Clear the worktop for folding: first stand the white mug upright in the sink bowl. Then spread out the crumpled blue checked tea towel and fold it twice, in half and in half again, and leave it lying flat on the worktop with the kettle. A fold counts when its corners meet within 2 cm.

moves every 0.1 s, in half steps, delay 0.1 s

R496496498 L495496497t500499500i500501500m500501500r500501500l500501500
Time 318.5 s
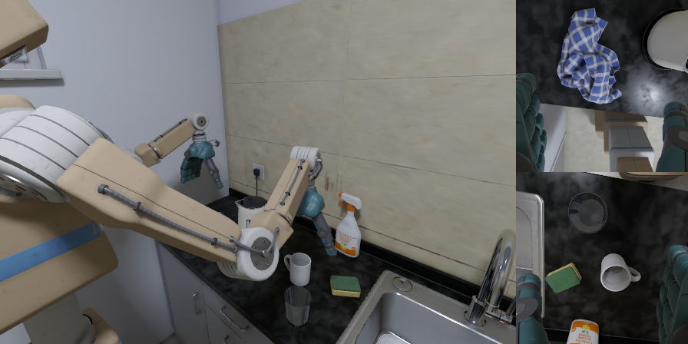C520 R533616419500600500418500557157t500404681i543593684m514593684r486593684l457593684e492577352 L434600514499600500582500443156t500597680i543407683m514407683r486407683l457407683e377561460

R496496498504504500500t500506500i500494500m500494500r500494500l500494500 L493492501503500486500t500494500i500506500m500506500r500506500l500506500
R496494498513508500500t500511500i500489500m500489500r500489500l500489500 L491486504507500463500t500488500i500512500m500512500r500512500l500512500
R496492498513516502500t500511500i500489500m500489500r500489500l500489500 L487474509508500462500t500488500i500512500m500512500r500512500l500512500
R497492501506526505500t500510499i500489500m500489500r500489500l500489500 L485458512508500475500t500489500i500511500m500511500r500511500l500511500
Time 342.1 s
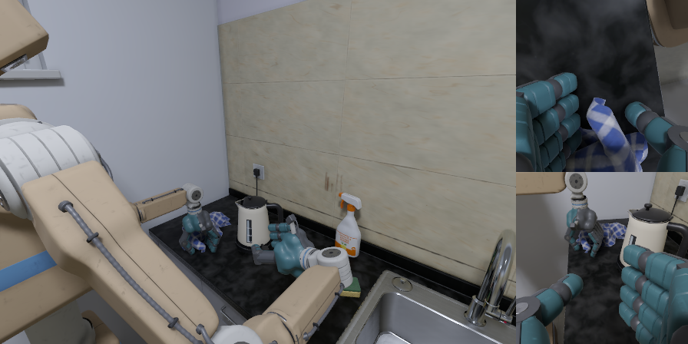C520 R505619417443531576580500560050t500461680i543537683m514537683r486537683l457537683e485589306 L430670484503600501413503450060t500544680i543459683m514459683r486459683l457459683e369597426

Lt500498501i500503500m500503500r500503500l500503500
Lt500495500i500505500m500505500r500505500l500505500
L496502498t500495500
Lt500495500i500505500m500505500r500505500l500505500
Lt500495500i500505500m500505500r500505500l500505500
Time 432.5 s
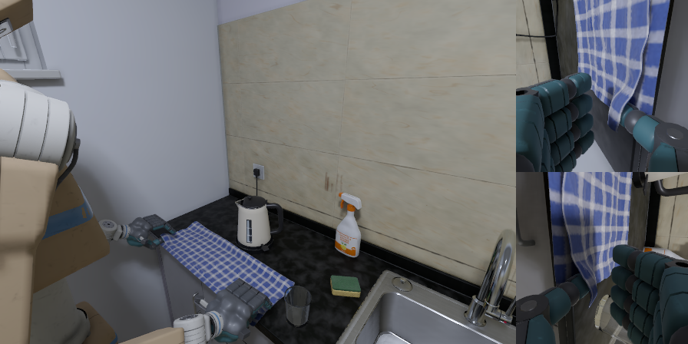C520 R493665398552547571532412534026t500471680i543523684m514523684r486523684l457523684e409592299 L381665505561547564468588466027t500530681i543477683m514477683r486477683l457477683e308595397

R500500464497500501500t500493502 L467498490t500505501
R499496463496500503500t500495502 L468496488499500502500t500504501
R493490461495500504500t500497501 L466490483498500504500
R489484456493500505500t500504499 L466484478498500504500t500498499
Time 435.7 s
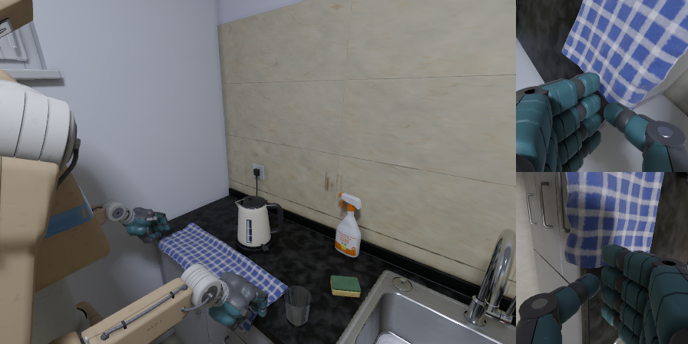C520 R490657395533583545556445562000t500485680i543509684m514509684r486509684l457509684e413594304 L379657499523579557501558419001t500515680i543488683m514488683r486488683l457488683e320597392

R502484539475502519500t500502500i500499500m500499500r500499500l500499500 L540484505464452500500t500495500i500504500m500504500r500504500l500504500
R502484539475500519500t500509496i500496498m500496498r500496498l500496498 L540484505462452499500t500498499i500500501m500500501r500500501l500500501
R501486541477500519500t500518491i500492496m500492496r500492496l500492496 L540484505462454499500t500491496i500503499m500503499r500503499l500503499
R503492542477502519500t500525486i500488495m500488495r500488495l500488495 L539490507464454500500t500482491i500507497m500507497r500507497l500507497
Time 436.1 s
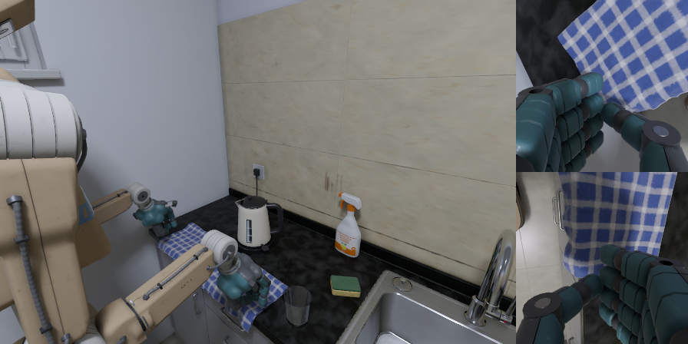C520 R490654404521594528563465569000t500490679i543506683m514506683r486506683l457506683e426598320 L388654500506592539533535412000t500511679i543491683m514491683r486491683l457491683e335597407

R506504541475502519500t500519490i500491497m500491497r500491497l500491497 L541502512464454500500t500476487i500511495m500511495r500511495l500511495
R509516540476500517500t500513493i500494498m500495498r500495498l500494498 L542518515465456498500t500482490i500508496m500508496r500508496l500508496
R509528539480500517500t500507496i500497499m500498499r500498499l500497499 L541530516468460497500t500488494i500505498m500505498r500505498l500505498
R509534531484502514500t500502499i500499500m500500499r500500499l500499500 L533534515474466498500t500494497i500503499m500502499r500502499l500503499
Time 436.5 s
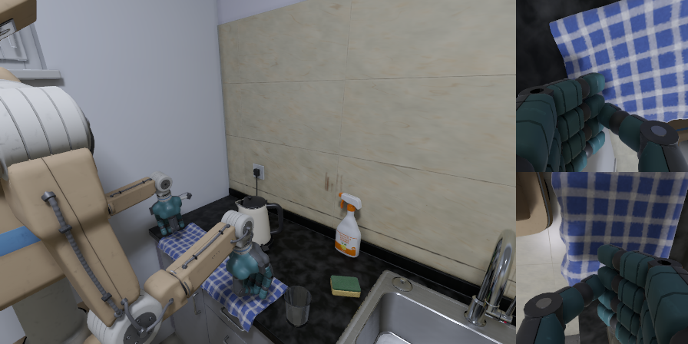C520 R492659413508599510567487573000t500490678i543505683m514505683r486505683l457505683e441597337 L397659503498599514562513423000t500507678i543493682m514493682r486493682l457493682e347590428

R507532522488502510500t500497500i500501500m500503500r500503500l500501500 L524530510481476497500t500499500i500501500m500499500r500499500l500501500
R503528513493500505500 L516526504487484498500t500504502i500499501m500497501r500497501l500499501
R499526506496500503500t500498500m500502500r500502500 L509524500494490499500t500504501
R499524502 L503522499
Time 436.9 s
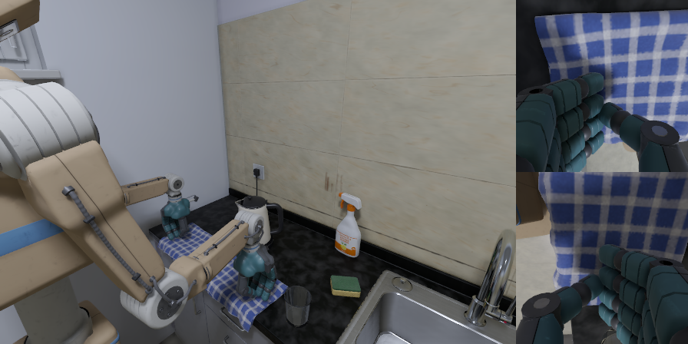C520 R493666417503600502568497573000t500488679i543507683m514507683r486507683l457507683e447594344 L401666505496600503573504432000t500509679i543491683m514491683r486491683l457491683e353583438

R500520500 L499520497m500499500r500499500
R497514501t500503500i500498500m500499500r500499500l500498500 L498514499t500499499i500501499m500500499r500500499l500501499
R495506506t500512495i500494498m500495498r500495498l500494498 L495506504t500488495i500506498m500505498r500505498l500506498
R491504513t500521489i500490496m500491496r500491496l500490496 L489500512t500480489i500510496m500509496r500509496l500510496
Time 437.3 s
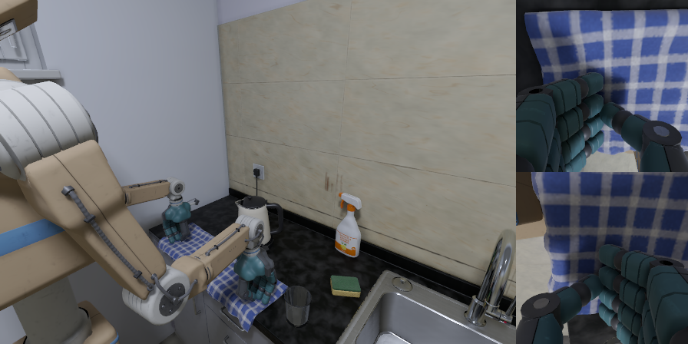C520 R493669418503600502568496573000t500489678i543506683m514506683r486506683l457506683e447594346 L401670506497600503573504432000t500510678i543492683m514492683r486492683l457492683e354582440

R488504519t500523488i500490496m500490496r500490496l500490496 L486498518t500478488i500510496m500509496r500509496l500510496
R486504522 L485498517m500508496r500508496
R487504520 L486498515m500508496r500508496
R489504512 L488498510
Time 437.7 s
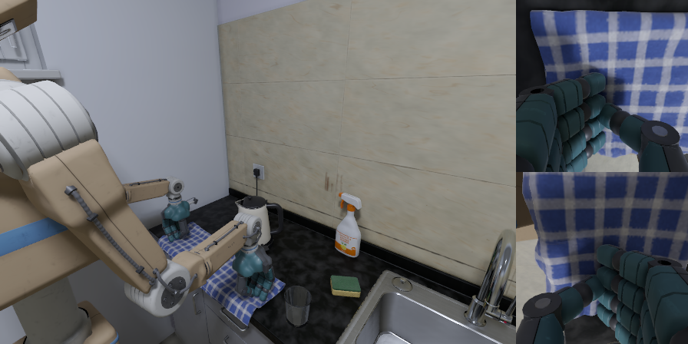C520 R491669422504600502568496573000t500491678i543504682m514504682r486504682l457504682e447593350 L398670510497600503573504432000t500507677i543494682m514494682r486494682l457494682e353581443

hold
hold
L499498497
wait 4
R492502507 L493498505
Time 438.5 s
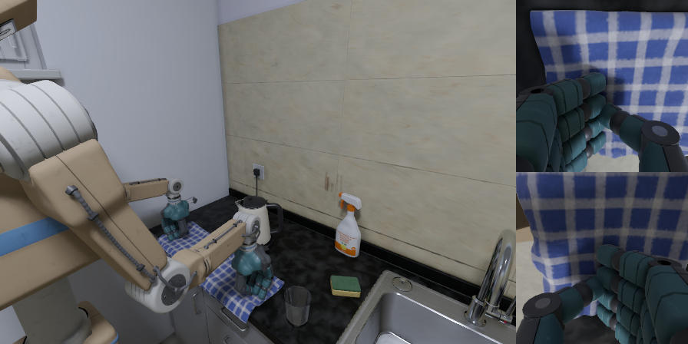C520 R491669423504600502568496573000t500491678i543504682m514504682r486504682l457504682e446593350 L397670510497600503573504432000t500507677i543494682m514494682r486494682l457494682e353581443

R489502517 L488498514
R486502527 L485498521
R485502530 L481498524
R484502532 L481498524
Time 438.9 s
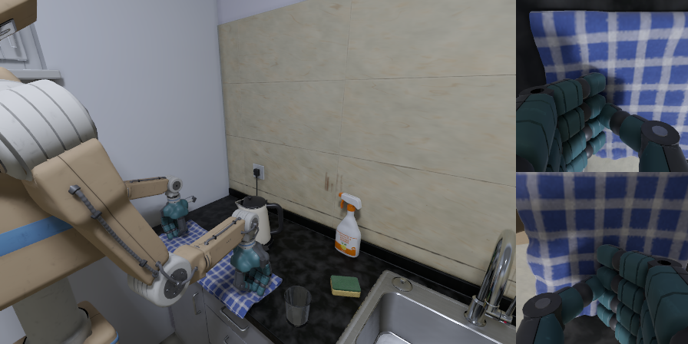C520 R489669429504600502568496573000t500491678i543504682m514504682r486504682l457504682e446591355 L395670515497600503573504432000t500507677i543494682m514494682r486494682l457494682e353578447

R482500531 L481498524
R483500529 L479498523
R485500530 L479498523
R487500525 L481496520
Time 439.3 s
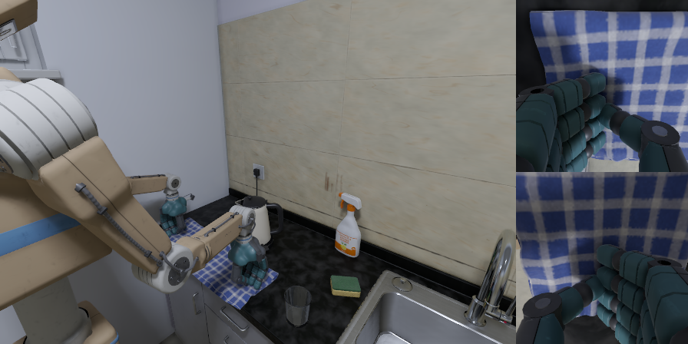C520 R486669436503600502568496573000t500491677i543504682m514504682r486504682l457504682e446589361 L391670521497600503573504432000t500507677i543494682m514494682r486494682l457494682e353574452

R490498520 L486496515
R493488510 L493486505
R497478501 L498474495t500481490
R500460491 L506458488t500493496i500498499m500498499r500498499l500498499
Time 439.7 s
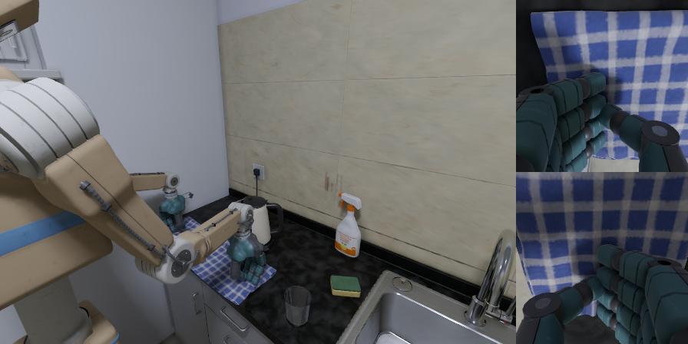C520 R485667439503600502568496573000t500491677i543505682m514505682r486505682l457504682e446588363 L389668524497600503573504432000t500507677i543494682m514494682r486494682l457494682e352573453

R502448483504498500500 L513448480t500518502i500479502m500487501r500487501l500479502
R502446465510498494500i500491496m500491496r500491496l500491496 L532450465t500530503i500471501m500469501r500469501l500471501
R503452445514500489500 L550460447t500537503i500475501l500475501
R503456423521500486500 L565470434t500528502i500482500m500479500r500479500l500482500
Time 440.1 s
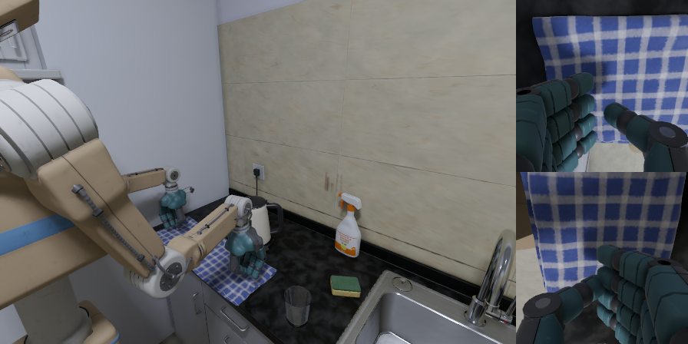C520 R485656432507599510568488573000t500491677i543505682m514505682r486505682l457504682e439593353 L396659517497600503573504432032t500527680i543469683m514469683r486469683l457469683e350579447

R506460409525498481500 L572476429i500489500l500489500
R505464402526498480500 L572482429
R504468401527498478500 L568488434
R504476399530498477500t500517492i500493497m500493497r500493497l500493497 L564496436
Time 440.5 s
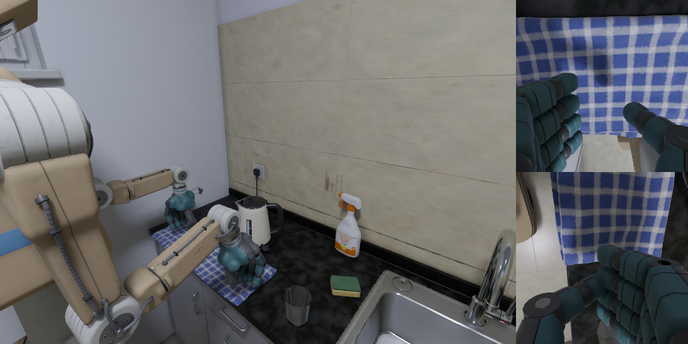C520 R487648412521593530563464569000t500491677i543505682m514505682r486505682l457504682e421598328 L411655503497600503573505432058t500543680i543459683m514459683r486459683l457459683e359582437

R505484397531498475500t500511495i500495498m500496498r500496498l500496498 L560500439
R506492395533498474500t500506497i500498499m500499499r500499499l500498499 L560502439
R507498398533498474500t500501500i500499500m500501500r500501500l500499500 L560506441
R506500409532498476500t500497502i500501501m500503501r500503501l500501501 L556506443
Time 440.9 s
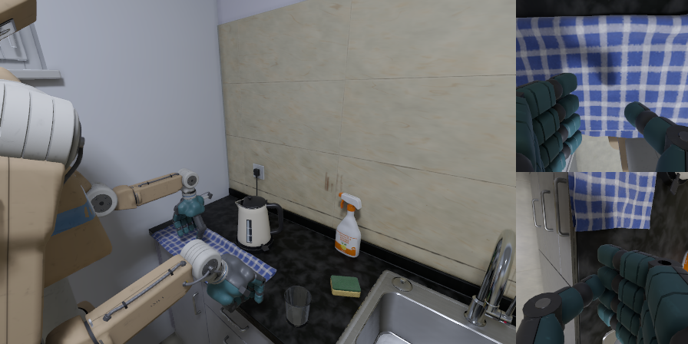C520 R488646390536578551552437558000t500490678i543506683m514506683r486506683l457506683e407591296 L424656489496600503573505432059t500544680i543459683m514459683r486459683l457459683e368582429

R503500423526498480500t500497501 L550504451
R501500445518500487500 L535502466498500499500
R500498469511500492500 L519502480496500498500
R497496487505500496500i500499500 L506500492496500498500
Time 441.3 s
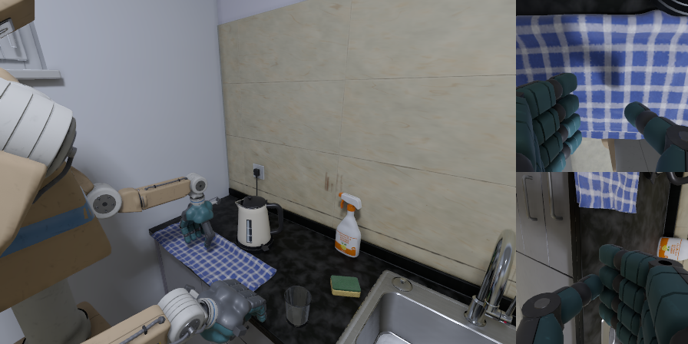C520 R490646378544565562544424548000t500488679i543507683m514507683r486507683l457507683e404583279 L433658481496600502573504432059t500544680i543459683m514459683r486459683l457459683e374581426

R497498496
Rm500501500r500501500
hold
Rt500504499i500498499m500499499r500499499l500498499
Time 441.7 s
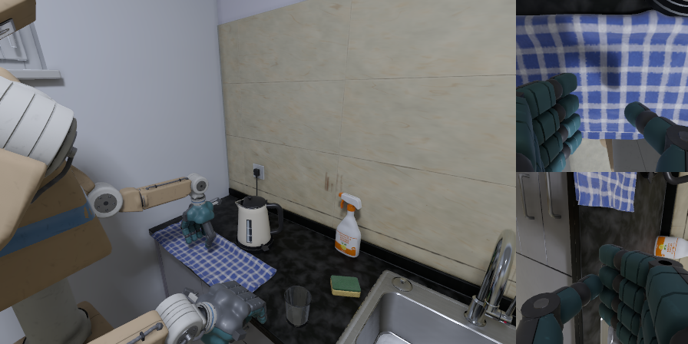C520 R490646378544564563544424547000t500488679i543507683m514507683r486507683l457507683e404582279 L433658481497600501573503432059t500544680i543459683m514459683r486459683l457459683e374581426

Rt500514494i500493497m500495497r500495497l500493497
R496498500t500517492i500492497m500493497r500493497l500492497 L496498500
Rt500511495i500495498m500496498r500496498l500495498 L493498501
Rt500504498i500498499m500499499r500499499l500498499
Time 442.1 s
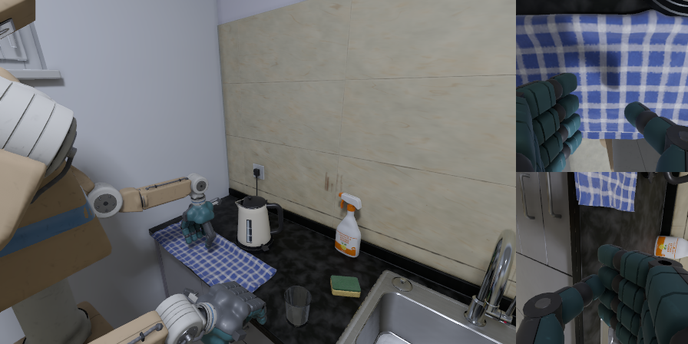C520 R489646378544564563544424547000t500491678i543505683m514505683r486505683l457505683e404582279 L433658481497600501573503432059t500544680i543459683m514459683r486459683l457459683e374581426

Rt500499500i500500501m500502500r500502500l500500501
Rt500497501
Rm500502500r500502500
L498500499
Ri500499500l500499500 L502508501
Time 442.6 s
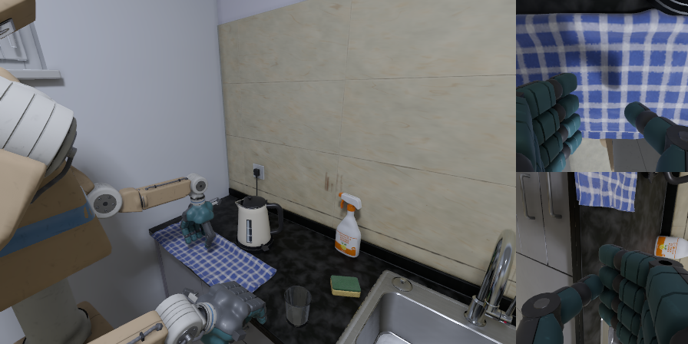C520 R489646378544564563544424547000t500488679i543507683m514507683r486507683l457507683e404582279 L433658481497600501573503432059t500544680i543459683m514459683r486459683l457459683e374581426

Rm500501500r500501500 L504518502
L507528504503500499500
Rt500500501 L507530504
L504524500503500499500
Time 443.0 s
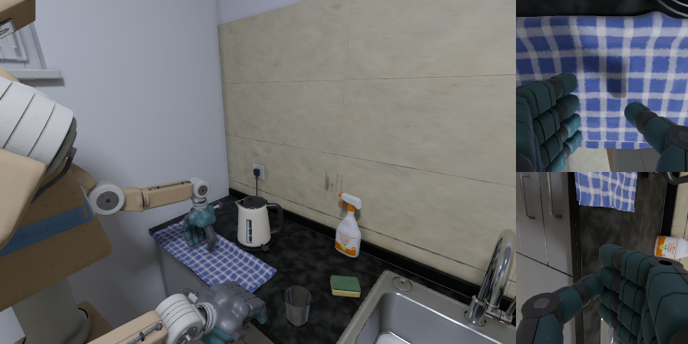C520 R489646378544564562544424547000t500488679i543507683m514507683r486507683l457507683e404582279 L435664482497600502573504432059t500544680i543459683m514459683r486459683l457459683e376579428

L502518501
Rt500501500m500501500r500501500 L498518499
Rm500499500r500499500 L497516501
Rt500501500i500499500l500499500 L498514499
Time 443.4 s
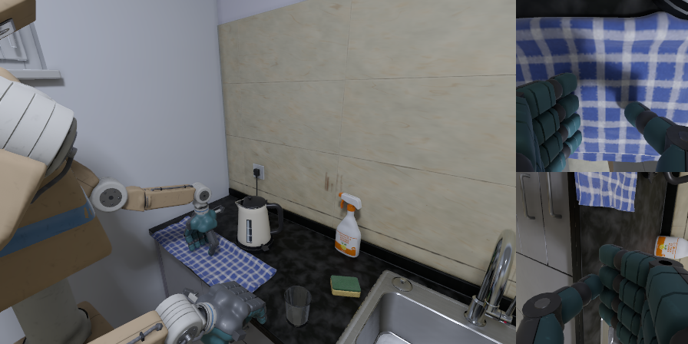C520 R489646378544564562544424547000t500488679i543507683m514507683r486507683l457507683e404582279 L436669482497600503573504432059t500544680i543459683m514459683r486459683l457459683e378577430

L498508499
hold
R497498501 Lt500496501i500505500m500505500r500505500l500505500
hold
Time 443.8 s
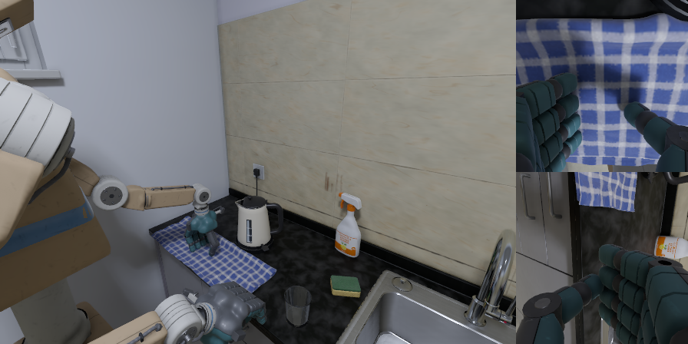C520 R489646378544564563544424547000t500489679i543507684m514507684r486507684l457507684e404582279 L436669482498600502573503431057t500543680i543459683m514459683r486459683l457459683e378576431

Lt500496501
Lt500496500i500505500m500505500r500505500l500505500
Lt500495500i500505500m500505500r500505500l500505500
Li500505500m500505500r500505500l500505500
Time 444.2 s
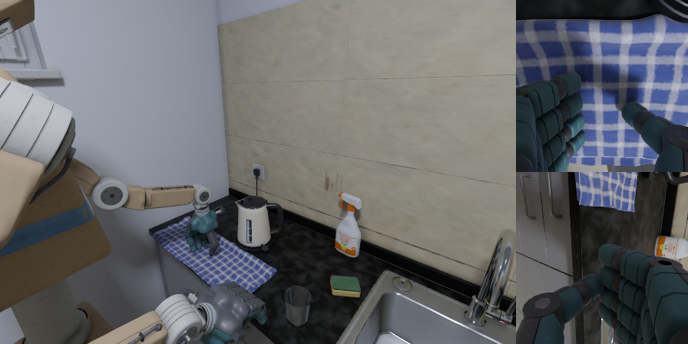C520 R489646378544564563544424547000t500489679i543507684m514507684r486507684l457507684e404582279 L437669482498600502573502431048t500539680i543466683m514466683r486466683l457466683e378576431

Li500505500m500505500r500505500l500505500
Lt500496500i500505500m500505500r500505500l500505500
Lt500496500i500505500m500505500r500505500l500505500
Li500505500m500505500r500505500l500505500
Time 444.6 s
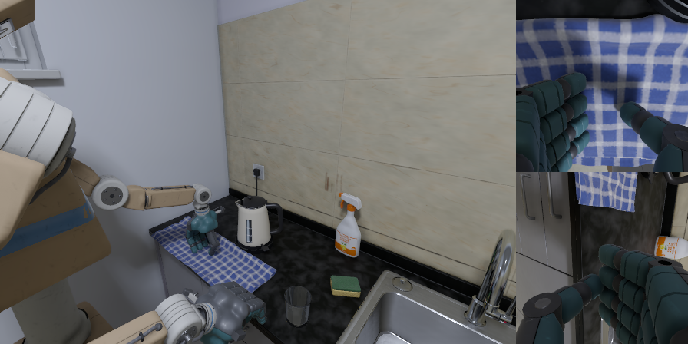C520 R489646378544564563544424547000t500489679i543507684m514507684r486507684l457507684e404582279 L437669483498600502573503432040t500537680i543472683m514472683r486472683l457472683e378576431

Lt500496500i500505500m500505500r500505500l500505500
Li500505500m500505500r500505500l500505500
Lt500496500i500505500m500505500r500505500l500505500
Li500505500m500505500r500505500l500505500
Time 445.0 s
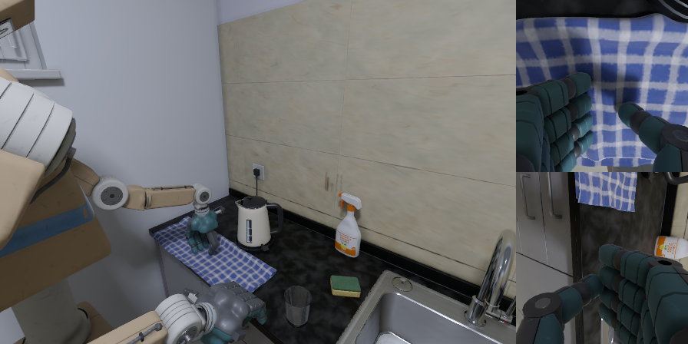C520 R489646378544564563544424547000t500489679i543507684m514507684r486507684l457507684e404582279 L436669483498600502573503432032t500535680i543477683m514477683r486477683l457477683e378576431

Li500505500m500505500r500505500l500505500
Lt500496501i500505500m500505500r500505500l500505500
Li500505500m500505500r500505500l500505500
Li500505500m500505500r500505500l500505500
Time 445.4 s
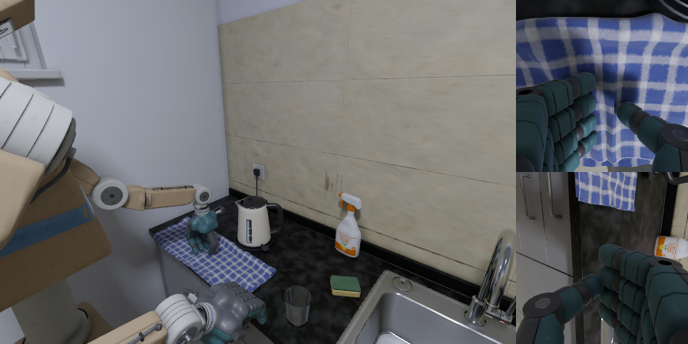C520 R489646378544564563544424547000t500489679i543507684m514507684r486507684l457507684e404582279 L437669483498600502573503432024t500533680i543483683m514483683r486483683l457483683e378576431

Lt500496500i500505500m500505500r500505500l500505500
Lt500495500i500505500m500505500r500505500l500505500
Li500505500m500505500r500505500l500505500
Lt500496500i500505500m500505500r500505500l500505500
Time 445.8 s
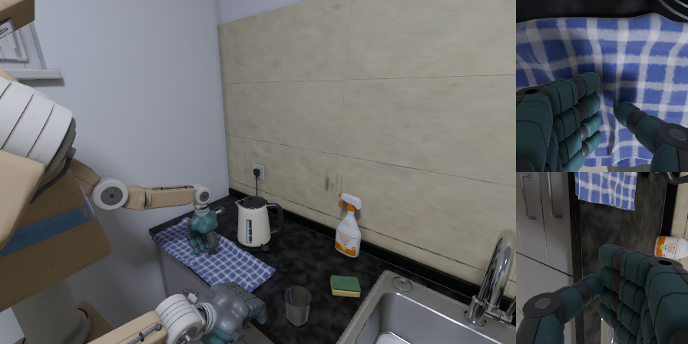C520 R489646378544564562544424547000t500489679i543507684m514507684r486507684l457507684e404582279 L437669483498600502573503432015t500530680i543488683m514488683r486488683l457488683e378576431

Lt500496500i500505500m500505500r500505500l500505500
Lt500496500i500505500m500505500r500505500l500505500
Li500505500m500505500r500505500l500505500
Lt500496501i500504500m500504500r500504500l500504500
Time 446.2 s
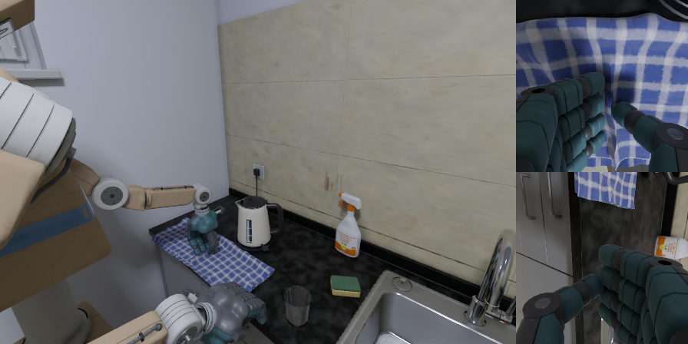C520 R489646378544564563544424547000t500489679i543507684m514507684r486507684l457507684e404582279 L436669483498600502573503432007t500527680i543494684m514494684r486494684l457494684e378576431

Lt500501501i500501500m500501500r500501500l500501500
Lt500491497i500504498m500504498r500504498l500504498
Lt500480492i500509496m500509496r500509496l500509496
Lt500474489i500512495m500512495r500512495l500512495
hold
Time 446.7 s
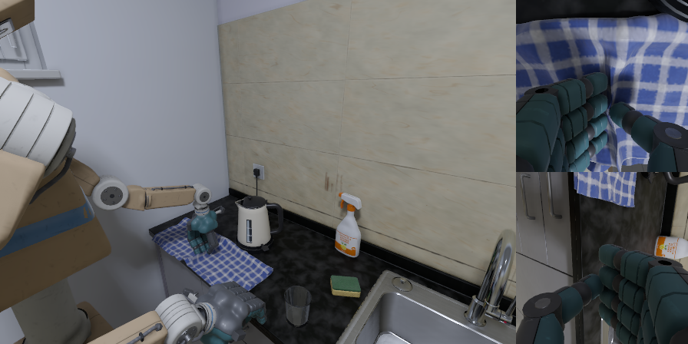C520 R489646378544564562544424547000t500489679i543507684m514507684r486507684l457507684e404582279 L436670483498600503573504432000t500520678i543499682m514499682r486499682l457499682e378576431

hold
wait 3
L494502495
L494498495
L494494495l500508496
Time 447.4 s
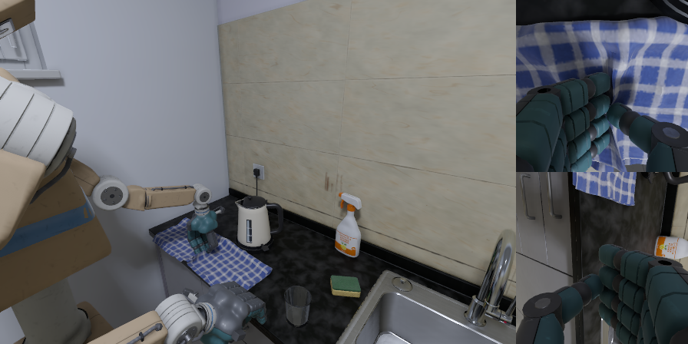C520 R489646378544564562544424547000t500489679i543507684m514507684r486507684l457507684e404582279 L436669483497600503573504432000t500519677i543500682m514500682r486500682l457500682e378577430

L494488495
L495478497497500496500
L495468497495500493500
L494456499491500491500
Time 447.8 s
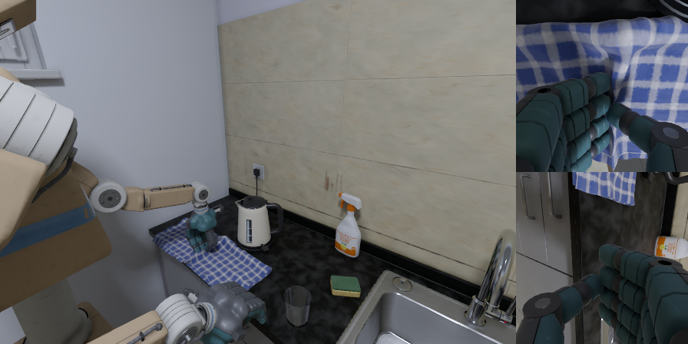C520 R489646378544564563544424547000t500489679i543507684m514507684r486507684l457507684e404582279 L435666482500600501573501432000t500519677i543500682m514500682r486500682l457500682e375579428

L494446499488500489500
L494440499487500486500
L494444499487502486500
L496456500488502489500
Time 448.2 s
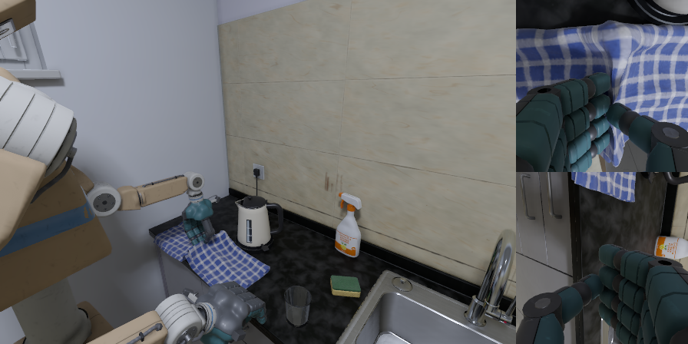C520 R489646378544564563544424547000t500489679i543507684m514507684r486507684l457507684e404582279 L435654482509599492572488432000t500519677i543500682m514500682r486500682l457500682e370582429

L496470500492500494500
L496484498
L497494496498500499500
hold
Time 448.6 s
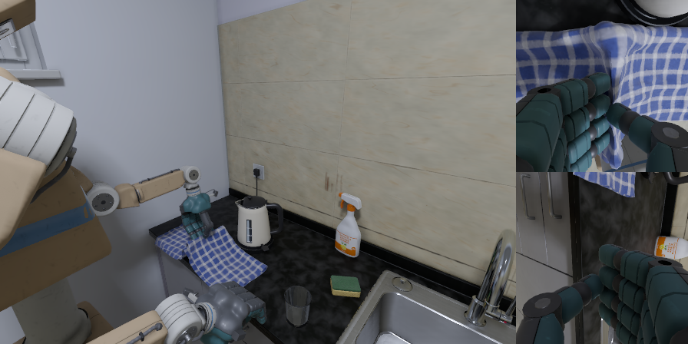C520 R489646378544564563544424547000t500489679i543507684m514507684r486507684l457507684e404582279 L435650482512599489572483432000t500519677i543500682m514500682r486500682l457500682e368582431

hold
L497496501
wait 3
L498508499504500502500
L500522500508500506500
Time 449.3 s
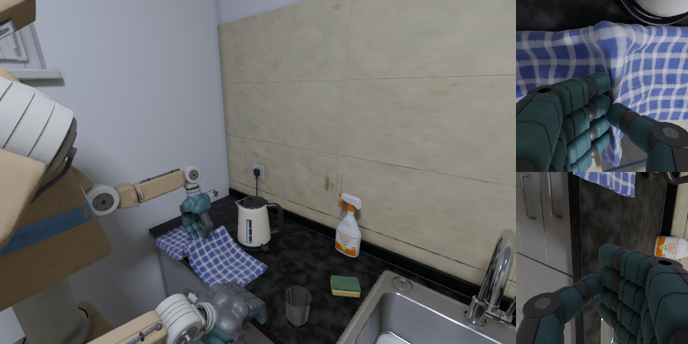C520 R489646378544564562544424547000t500489679i543507684m514507684r486507684l457507684e404582279 L435651482512599489572484432000t500519677i543500682m514500682r486500682l457500682e369582431

L501536498510500512500
L503544499513500514500
L502546501515500514500
L503542499514500512500
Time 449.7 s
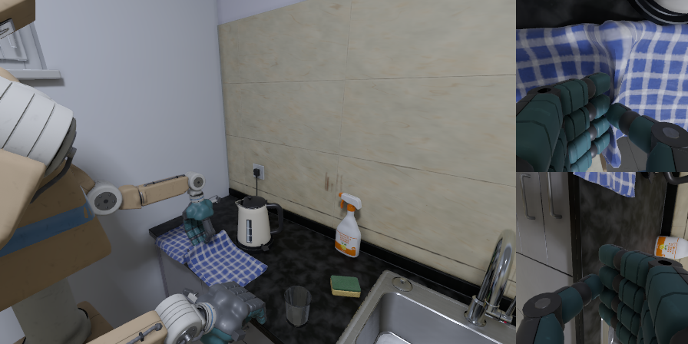C520 R489646378544564562544424547000t500489679i543507684m514507684r486507684l457507684e404582279 L435660482503600497573496432000t500519677i543500682m514500682r486500682l457500682e374579429

L500534500510500507500
L500526500505500503500
L499520502504500502500
L498516499t500481492
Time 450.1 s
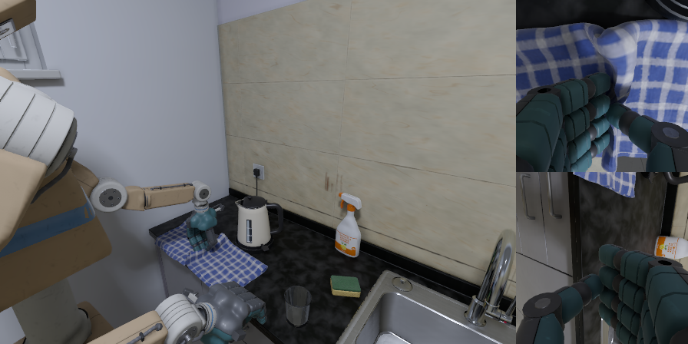C520 R489646378544564562544424547000t500489679i543507684m514507684r486507684l457507684e404582279 L436668483497600502573504431000t500519677i543500682m514500682r486500682l457500682e378577430

L496508498t500494498i500492501m500492501r500492501l500492501
Lt500521504i500464504m500464504r500464504l500464504
L493504496t500539504i500447502m500446502r500446502l500447502
Lt500546503i500457501m500454500r500454500l500457501
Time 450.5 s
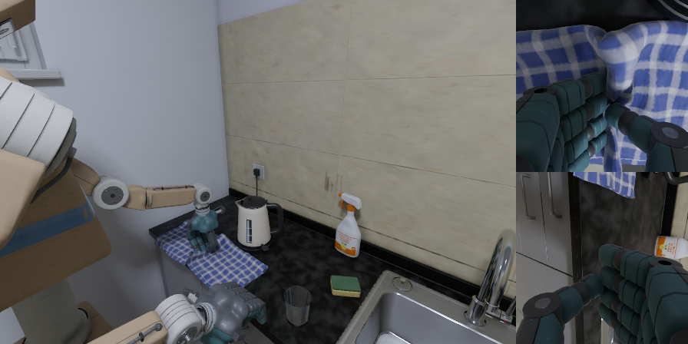C520 R489646378544564563544424547000t500489679i543507684m514507684r486507684l457507684e404582279 L436669483497600503573504432015t500523679i543482685m514482685r486482685l457482685e378576430

Lt500544498i500474498m500468497r500471498l500469497
Lt500537496i500486498r500486498l500484497
Lt500529496m500493499l500492499
Lt500520496l500497499
